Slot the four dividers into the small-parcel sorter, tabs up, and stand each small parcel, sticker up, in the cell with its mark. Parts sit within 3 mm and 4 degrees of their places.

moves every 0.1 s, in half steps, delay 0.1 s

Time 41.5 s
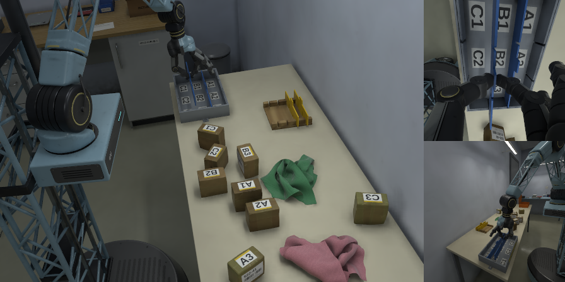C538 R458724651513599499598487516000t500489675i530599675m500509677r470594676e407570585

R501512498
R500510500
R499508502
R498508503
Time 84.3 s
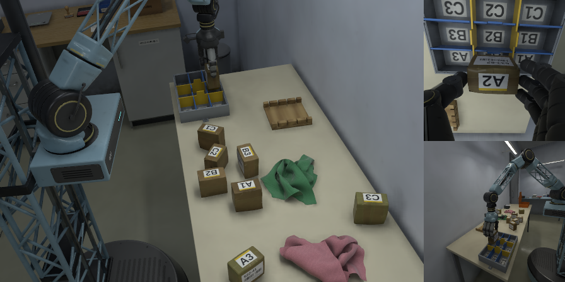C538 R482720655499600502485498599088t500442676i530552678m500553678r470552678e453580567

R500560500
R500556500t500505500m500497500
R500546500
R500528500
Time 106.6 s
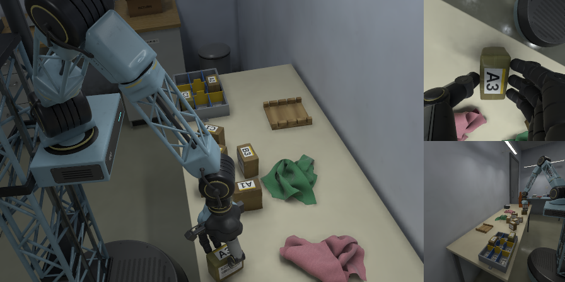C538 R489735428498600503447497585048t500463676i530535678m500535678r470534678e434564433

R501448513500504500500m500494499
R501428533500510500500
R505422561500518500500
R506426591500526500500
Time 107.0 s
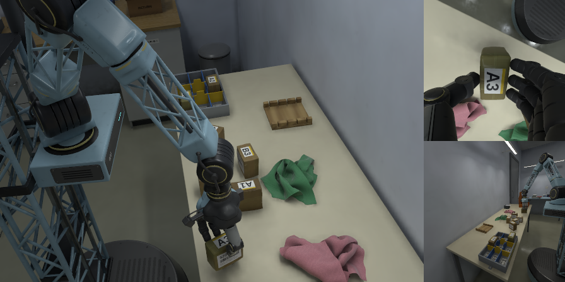C538 R489722434499600503453497588048t500463676i530534678m500534678r470534678e428556441

R506436611500532500500
R507448624500534500500
R506458628502536501500
R505466630502536501500
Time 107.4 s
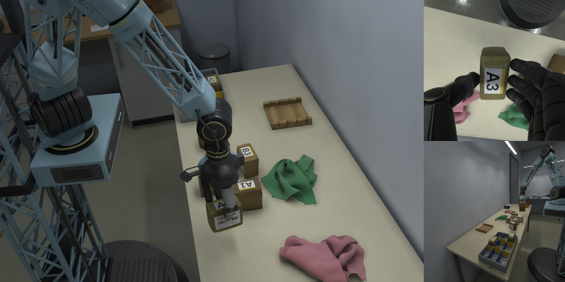C538 R491711458500600502475498597048t500463676i530534678m500534678r470534678e426547459

R505472630502536501500
R505476632502536501500
R504480631502534501500
R503484628503534500500
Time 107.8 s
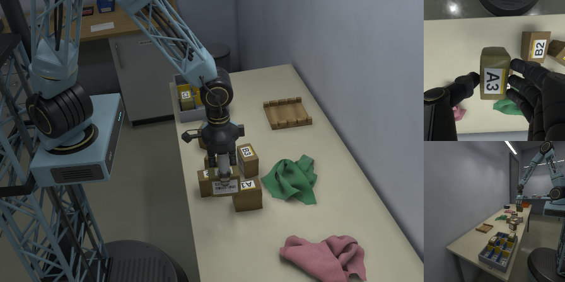C538 R492706484500600502500498600048t500463676i530534678m500534678r470534678e426542475

R502486627503534500500
R501488624500534500500
R501490624500534500500
R500492623503532500500
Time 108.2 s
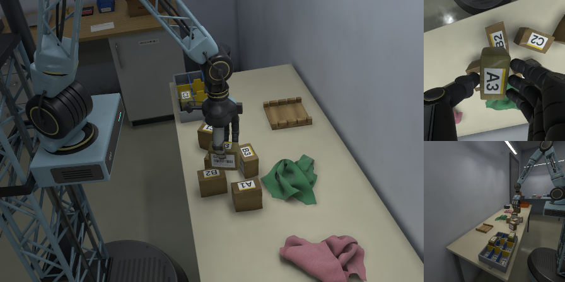C538 R492703509501600501523499597048t500463676i530534678m500534678r470534678e427541488

R498492622503532500500
R498494619502532501500
R496496621502532501500
R496498621503532500500
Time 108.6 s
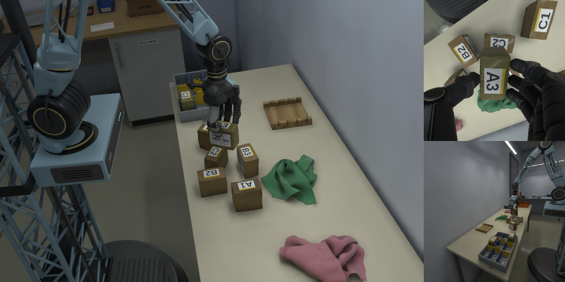C538 R492702534501600501545498589048t500463676i530534678m500534678r470534678e429541499

R495496620501532498500
R494498621501534498500
R492500623500534500500
R494502621502534501500
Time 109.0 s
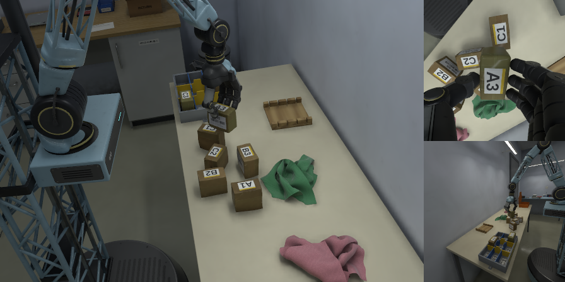C538 R491702558502600501564498577048t500463676i530534678m500534678r470534678e433544511

R492502623503534500500
R491502625501534498500
R489504631501536498500
R490506633500538500500
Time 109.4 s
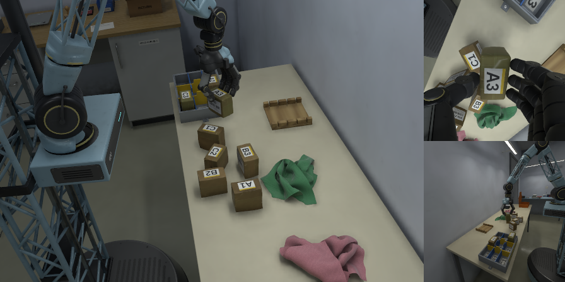C538 R490703583502600500581498559048t500463676i530534678m500534678r470534678e436548526

R491510632500538500500
R489512631501538498500
R489514631501538498500
R488518625501536498500
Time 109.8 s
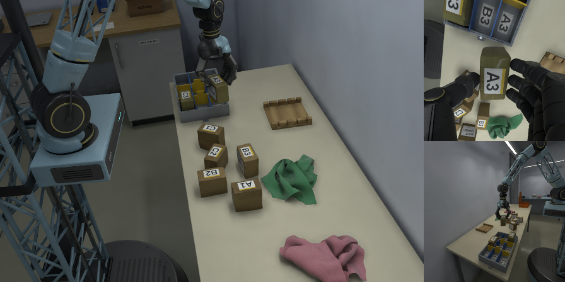C538 R488705610502600499594498535048t500463676i530534678m500534678r470534678e438555543

R490522609501532498500
R492524583503524500500
R496522554503516500500
R499518529503510500500e509518521
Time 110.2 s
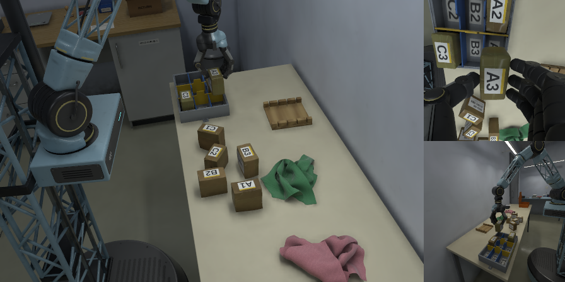C538 R487710628502600499598498518048t500463676i530534678m500534678r470534678e439562557

R499510512e507508507
Re503500500
hold
hold
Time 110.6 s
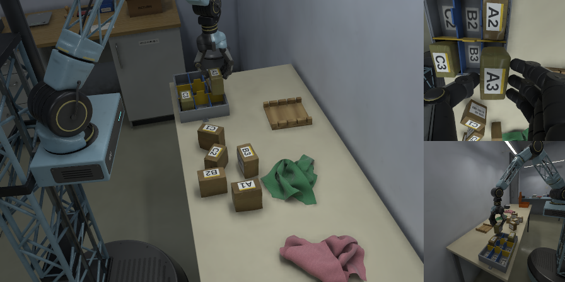C538 R487711629502600500599498516048t500463676i530534678m500534678r470534678e440563558

R500510497
R498520496500500497500t500508498m500496499
R496538495t500507498i500495499m500497499r500495499
R497552498i500496499r500496499
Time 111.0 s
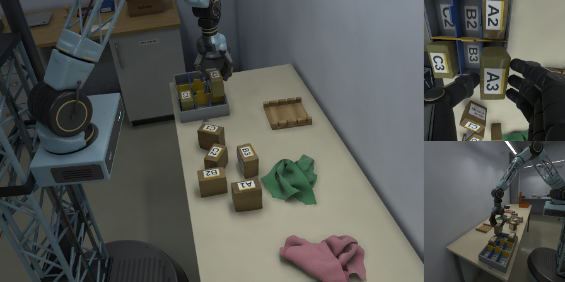C538 R487714629503600500599497515048t500463676i530534678m500534678r470534678e440564559

R498566499t500506498
R502572501t500506499m500498500
R500566500
R500552497t500506499i500497499r500497499
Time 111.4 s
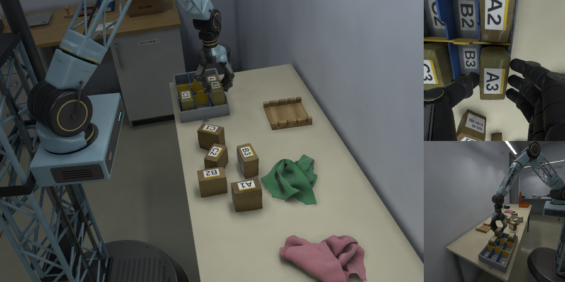C538 R486729629503600499599497516049t500462676i530534678m500535678r470534678e444572566

R501532498
R498518499
R499506502
R498502499
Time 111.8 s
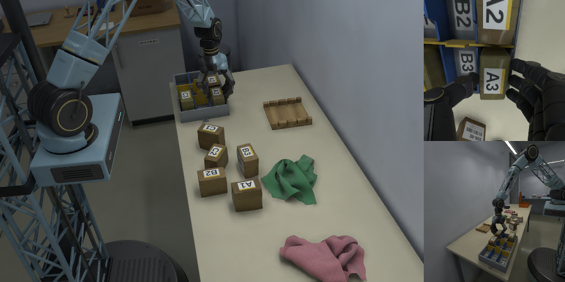C538 R486734629503600499599497516049t500462676i530534678m500535678r470534678e445574568

Rt500505499i500497500
hold
R500500500
Rt500503500i500498500m500499500r500498500
R500498500t500501500i500500499m500499500r500499500
Rt500499500i500501500m500501500r500501500
R500498500
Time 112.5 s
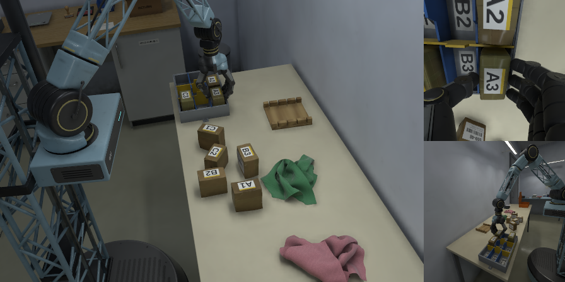C538 R486734629503600500599497516050t500462676i530535678m500535678r470535678e445574568

R500488500t500499500i500501500m500502500r500502500
R500474497t500499500i500502500m500502500
R499460484501502498500t500495500i500505500m500505500r500505500
R501452461501506498500t500493500i500506500m500507500r500507500
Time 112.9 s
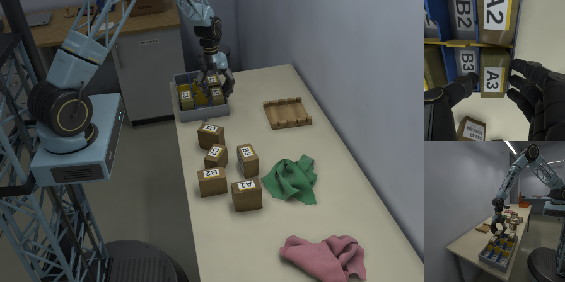C538 R486732629504600499599497516053t500461676i530537678m500537678r470536678e445573567

R502454432500512500500t500495500i500505500r500506500
R504462409500518500500m500503500
R502472395501520498500
R501480390500520497500i500501500
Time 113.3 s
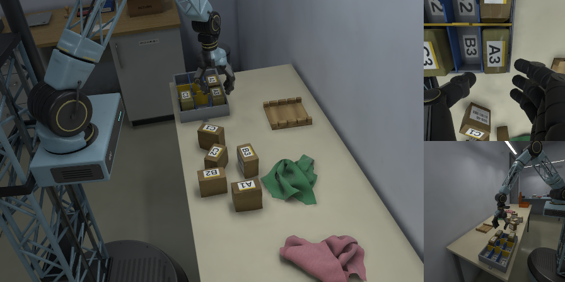C538 R487722615505600500600495506064t500455676i530542678m500543678r470543678e440561555

R501486390498520499500e487462443
R501490390498520499500
R502494388498520499500
R499496388498520499500
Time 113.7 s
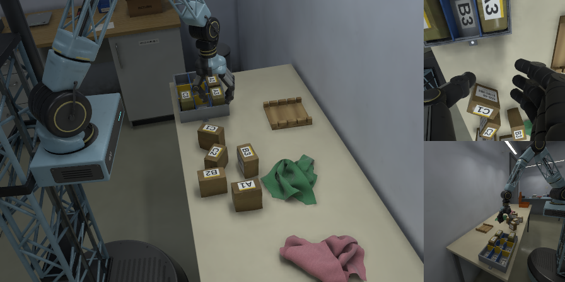C538 R487720592506600499600494493064t500455676i530543678m500543678r470543678e437554544

R499498388498520499500
R499500388498520499500
R498502387500520497500
R497506389500520497500
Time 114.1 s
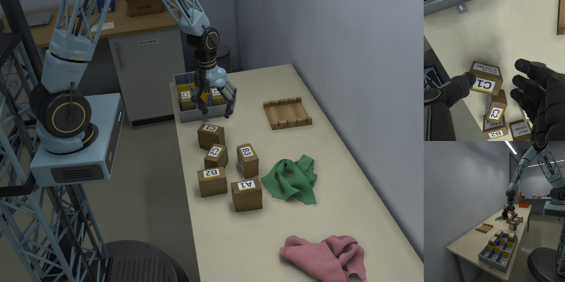C538 R486719570507600498597493479064t500455676i530543678m500543678r470543678e434549535

R497510389498520499500
R495512390498520499500
R495514398498518499500
R494518409498516499500
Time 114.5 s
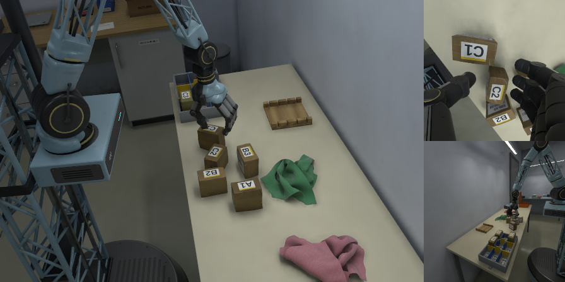C538 R485721548508600497593491465064t500455676i530543678m500543678r470543678e435547528

R498520432498512499500
R497522456498508499500
R498518479
R499510492
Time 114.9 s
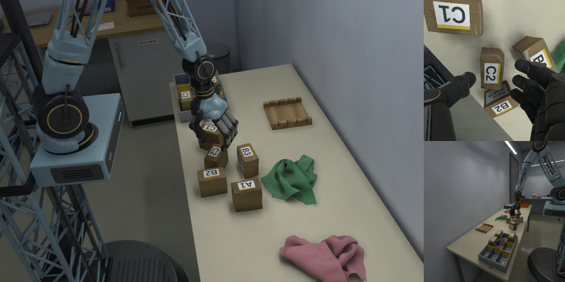C538 R484725535509600496590491458064t500455676i530543678m500543678r470543678e438549526

R501502498500500500500
hold
hold
R497512500500502500500
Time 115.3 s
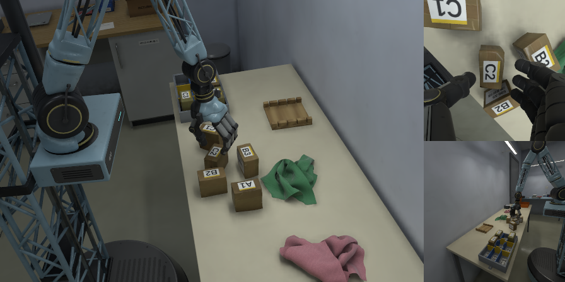C538 R484726535509600496590491458064t500455676i530543678m500543678r470543678e439549526

R494524501
R496534499499502502500
R499536502
R500532500
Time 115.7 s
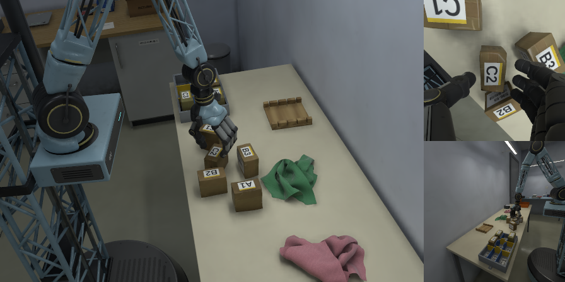C538 R484731535508600496590491457064t500455676i530543678m500543678r470543678e444553529

R500524500
R498512499
hold
hold
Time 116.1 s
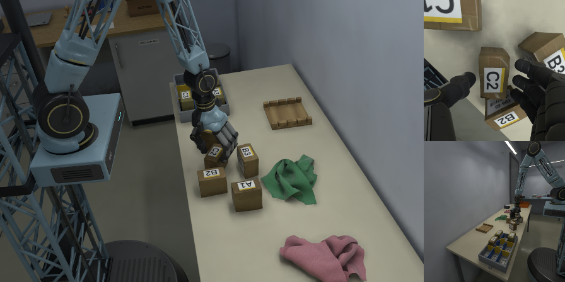C538 R484735535508600496590491457064t500455676i530543678m500543678r470543678e446555531

hold
Rt500502500i500498500m500498500r500498500
Rt500505500i500495500m500495500r500495500
Rm500495500
Rt500505500i500495500m500495500r500495500
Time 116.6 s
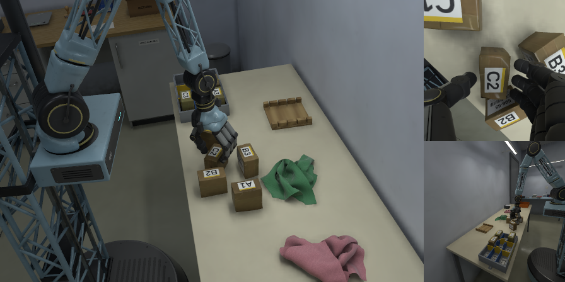C538 R483735535508600496590491457058t500458676i530539678m500539678r470539678e446555531

Rt500505500i500495500m500494500r500495500
Rt500505500i500495500m500494500r500495500
Rt500501500i500495500m500494500r500495500
Rt500503500i500499500m500499500r500499500
Rt500507498i500498499m500498499r500498499
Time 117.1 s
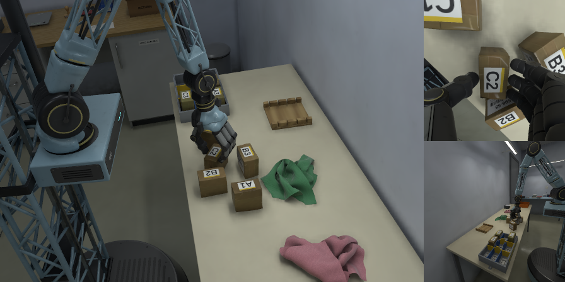C538 R484735535508600496590491457051t500461676i530535678m500535679r470535678e446555531

Rt500511497i500497499m500496498r500497499
R500498500t500512497i500496499m500495498r500496499
R500482500i500495499m500494499r500495499
R500460500
R500432500
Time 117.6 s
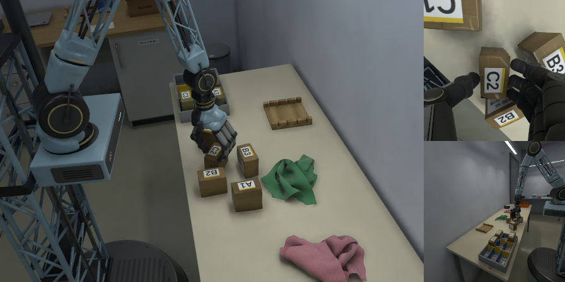C538 R484732535508600496590491457049t500463676i530535678m500535678r470535678e443553529

R500410503
R499394522500496500500
R497392545500494500500
R494410580500490500500
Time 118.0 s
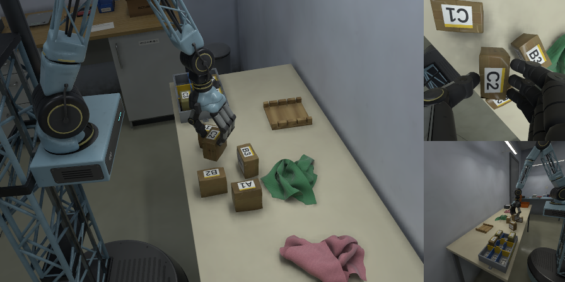C538 R483712539509600496591491459049t500463676i530535678m500535678r470535678e425542521

R491434605499486502500
R488458622499484502500e479496522
R483470629500482500500e492502529
R478478630500482500500
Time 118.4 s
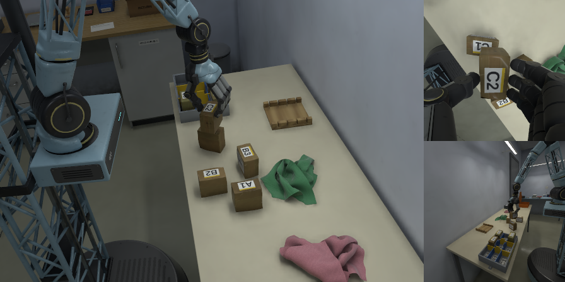C538 R481702562509600496594490468049t500463676i530535678m500535678r470535678e418540524

R473482629500482500500
R471488629502484501500
R467492627502484501500
R463494626502482501500
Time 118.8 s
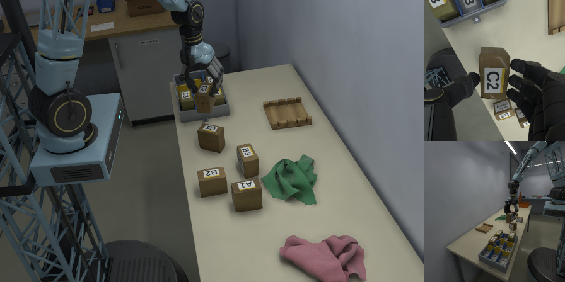C538 R476699588509600497597491480049t500463676i530535678m500535678r470535678e418542534

R458498625502482501500
R457500624503482500500
R455504623501482498500
R451506622500480500500
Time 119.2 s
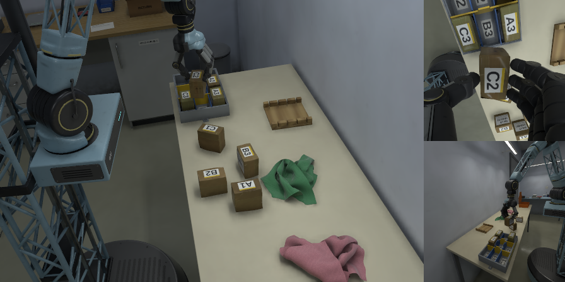C538 R468699613510600498599490492049t500463676i530535678m500535678r470535678e419547545

R446510622502480501500
R447516617502480501500
R445520613503480500500
R450526600503480500500
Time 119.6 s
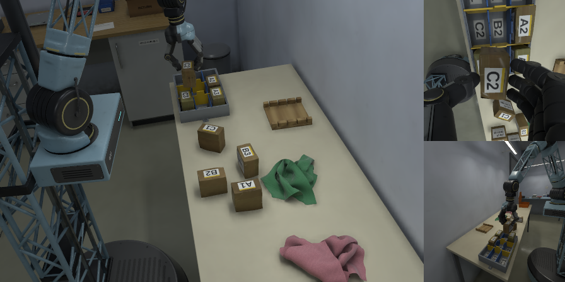C538 R457702637509600499599491506049t500463676i530535678m500535678r470535678e419554559

R457530583503484500500
R471532553502490501500
R482528529500494500500
R492518511
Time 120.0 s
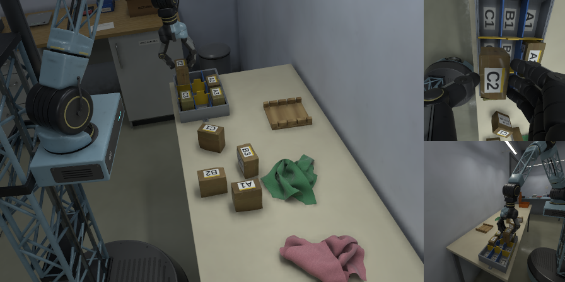C538 R450708650509600500599491515049t500463676i530535678m500535678r470535678e419560569

hold
hold
hold
R501506498503500500500
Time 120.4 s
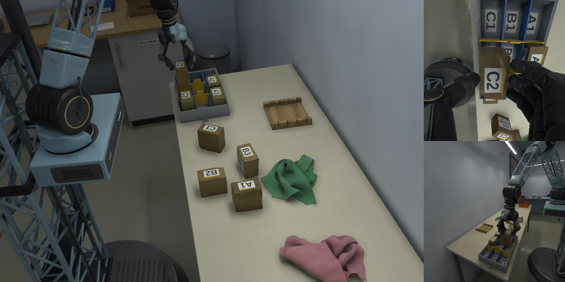C538 R450709650509600500598491515049t500463676i530535678m500535678r470535678e419561569

R501516498
R501530498502500501500
R500542500
R501554498
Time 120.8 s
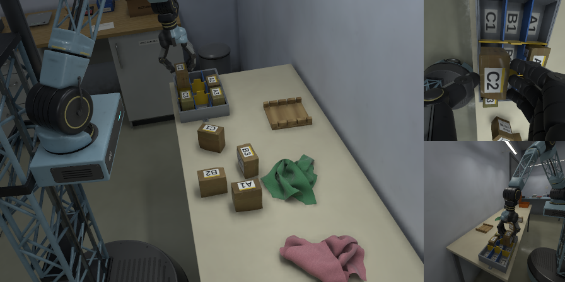C538 R450715650509600501598491515049t500463676i530535678m500535678r470535678e421563572

R500560497
R498564499
R499562502
R500552500
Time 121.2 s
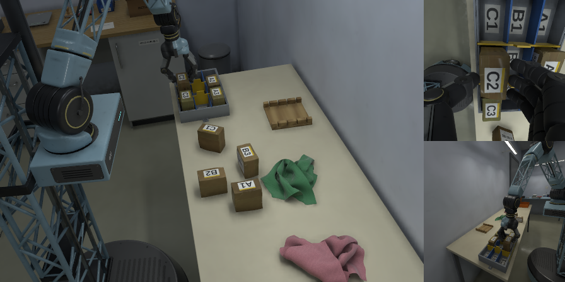C538 R450727650509600501598491515049t500463676i530535678m500535678r470535678e422569578

R500540500
R501524498
R500514500
R501506498
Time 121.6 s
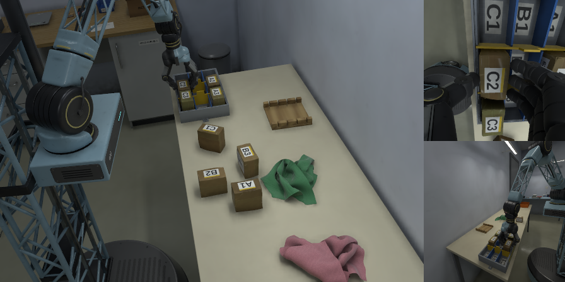C538 R450734650509600501598491515049t500463676i530535678m500535678r470535678e423573581

hold
hold
hold
Rt500507499i500496499m500495499r500496499
R500498500t500502500i500499500m500498500r500499500
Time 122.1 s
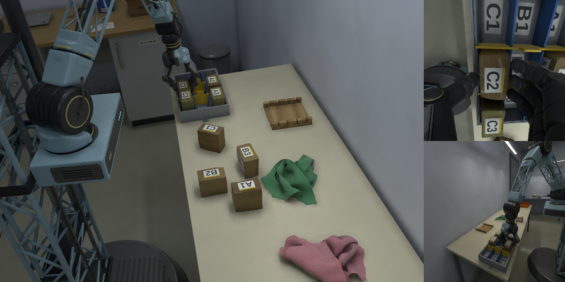C538 R450734650509600502598491515049t500462676i530535678m500535678r470535678e423573582

R500496500t500499500i500501500m500501500r500501500
R500492500
R501478498i500501500m500501500r500501500e503488485
R502462494t500499500i500501500m500501500r500501500e504478474
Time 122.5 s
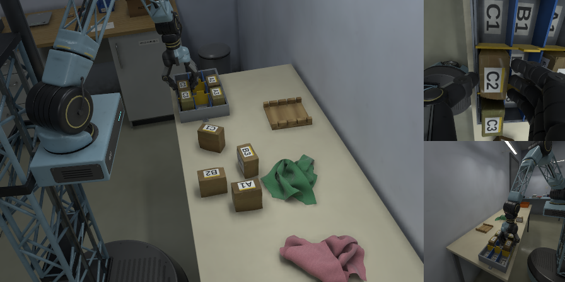C538 R450732650509600502598491515052t500460676i530536678m500536678r470536678e423572581

R516446475t500497500i500503500m500503500r500503500
R531442451t500493500i500507500m500507500r500507500
R550448420500500503500t500490500i500510500m500510500r500510500
R560462400499500504500t500489500i500511500m500512500r500511500
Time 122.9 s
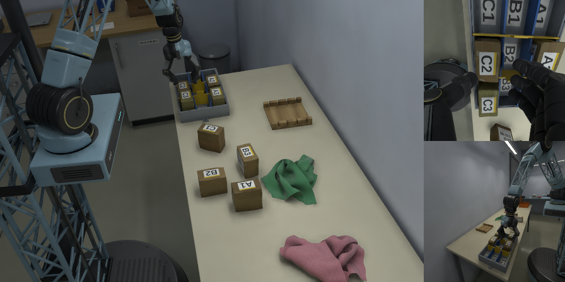C538 R456721641509600502598491515063t500455676i530542678m500542678r470542678e425564570

R564474388t500488500i500512500m500512500r500512500
R559482385498500503500t500488500i500512500m500512500r500512500
R556488382t500488500i500512500m500511500r500512500
R555492379498500503500t500490500i500510500m500510500r500510500
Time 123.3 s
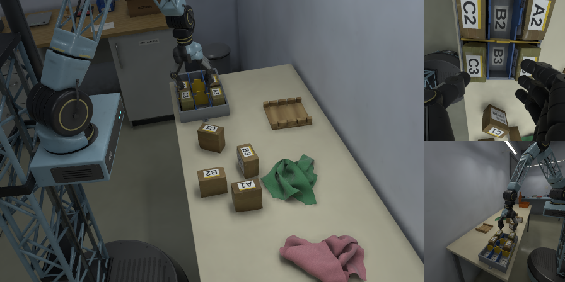C538 R467717618507600502599493515091t500442676i530556678m500556679r470556678e431556555

R551494379
R548496376
R542498375499500502500
R537500374
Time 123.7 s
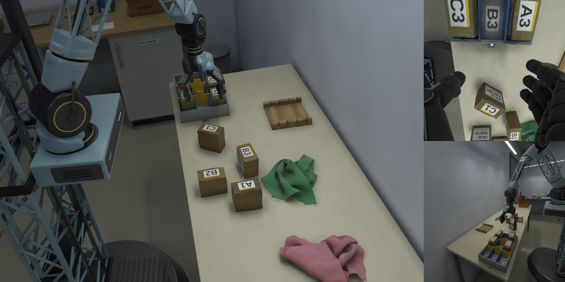C538 R477717594505600502599494515103t500436676i530562678m500562679r470562678e435551540

R533502373498500503500
R530502373
R526504373498502503500
R522506370
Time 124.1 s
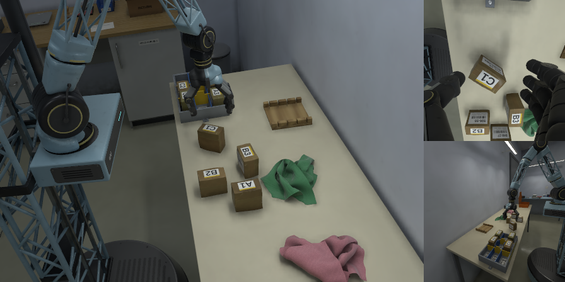C538 R483717568504600501599496515103t500436676i530562678m500562679r470562678e437548527

R515506370499500502500e511490427
R511508369499500502500
R506510369
R502512368499500502500
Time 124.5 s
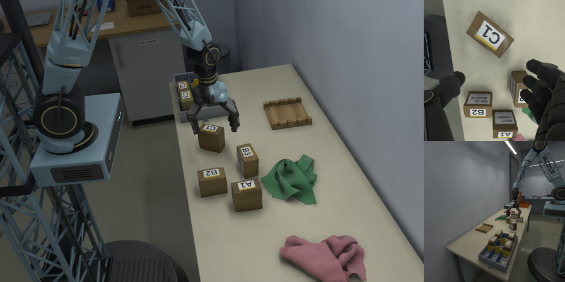C538 R485718545503600501599497515103t500436676i530562678m500562679r470562678e439547515

R495514370498500503500
R491518373
R488522387
R485524408499500502500
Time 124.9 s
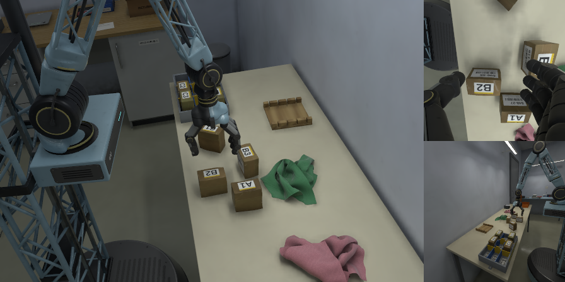C538 R483722517501600501599499515103t500436676i530562678m500562679r470562678e441546499

R489524437
R493524463
R497516483
R499506494
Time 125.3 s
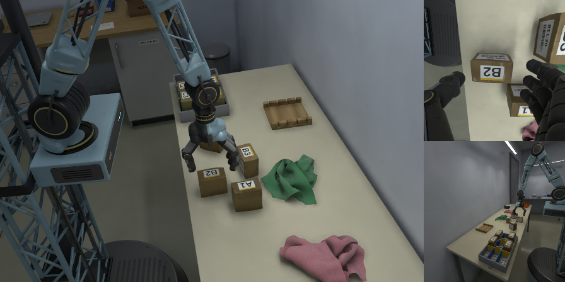C538 R481727508500600501599500515103t500436676i530562678m500562679r470562678e444549495

hold
hold
hold
hold
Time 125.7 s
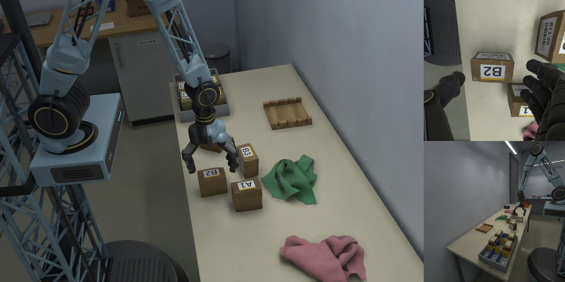C538 R481727508500600500599500515103t500436676i530562678m500562679r470562678e444548495

R497510500
R496520499499502502500
R496530499
R498530499
R500526500
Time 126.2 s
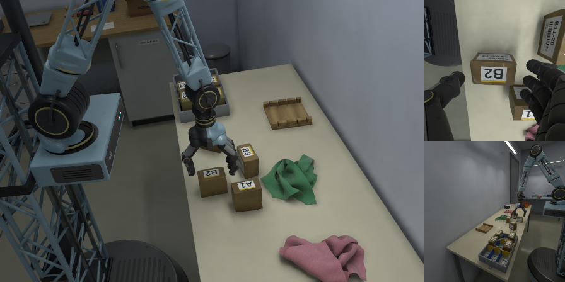C538 R480731508500600500599500515103t500436676i530562678m500563679r470562678e449552497

R500518500
R500510500
hold
hold
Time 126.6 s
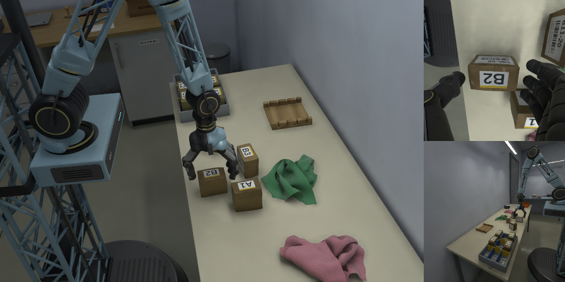C538 R480734508499600500599501514103t500436676i530562678m500563679r470562678e452553499

hold
R500500500t500505500i500497500m500498500r500497500
Rt500507500i500495500m500496500r500496500
Rt500506500r500496500
Rt500502500i500495500m500496500r500495500
Ri500495500m500496500r500495500
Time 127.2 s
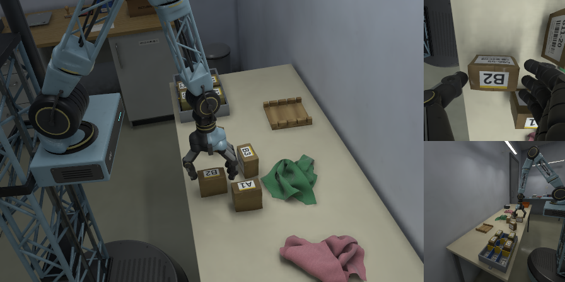C538 R480734508500600500599500514094t500441676i530557678m500559679r470558678e452553499

Rt500496500i500495500m500496500r500495500
Ri500495500m500496500r500495500
Ri500495500m500496500r500495500
Ri500495500m500496500r500495500
